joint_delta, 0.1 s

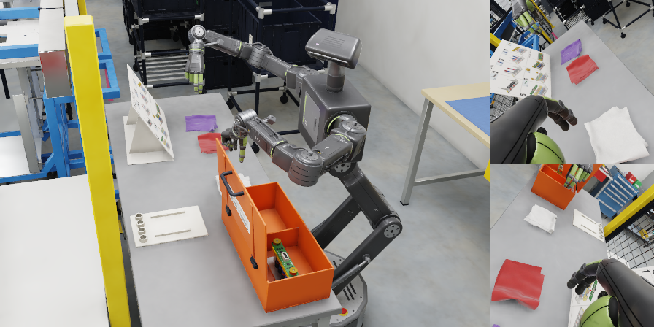R joints 87 70 -62 69 116 -102 -68, 451 -441 237, 0 -1 -100, 23 97 -1, 61, tips 15 9 124, 24 85 125, 6 85 125, -10 40 66, -21 39 60. L joints 102 46 -90 116 108 -56 -11, 392 53 200, 0 -1 -100, -18 98 -1, 62, tips 15 -8 124, 24 -85 126, 6 -85 125, -10 -40 66, -21 -39 59. Torso joints 417. Base. Camera 775 1671 1257, -21 -81 -55, -97 23 3

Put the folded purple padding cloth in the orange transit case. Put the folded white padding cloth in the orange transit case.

R470510498458497495428499t500501500i500500500m500500500r500500500l499500500 L473498491504482515483499t500499500i500500500m500500500r500500500l500500500 B500500500
